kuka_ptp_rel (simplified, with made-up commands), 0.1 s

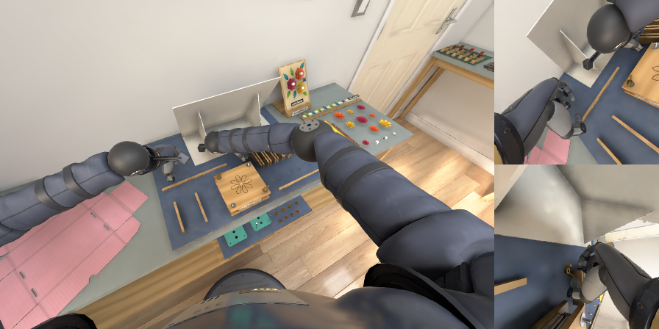R joints 75 -2 -112 55 46 -89 83, 617 -85 30, -15 -48 -86, 93 -37 5, 16, tips 17 25 107, 17 69 108, 7 44 74, -10 40 66, -21 39 60. L joints 53 53 -66 125 36 -78 62, 492 177 140, 0 0 -100, -100 9 0, 16, tips 17 -25 106, 17 -69 108, 6 -44 74, -10 -40 66, -21 -39 59. Torso joints 729. Base. Head -8 53. Camera 123 -10 632, 59 -8 -80, -13 -99 0

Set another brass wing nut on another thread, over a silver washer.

R: PTP_REL {A1 -0.33, A2 -0.32, A3 -0.06, A4 -0.76, A5 -0.12, A6 0.33, A7 -0.14}
R: GRIP(14.5)
R: SET_thumb({thumb_x 0.5, thumb_y 2.5, thumb_z 0.0})
R: SET_index({index_x 0.0, index_y -2.5, index_z 0.0})
L: GRIP(16.9)
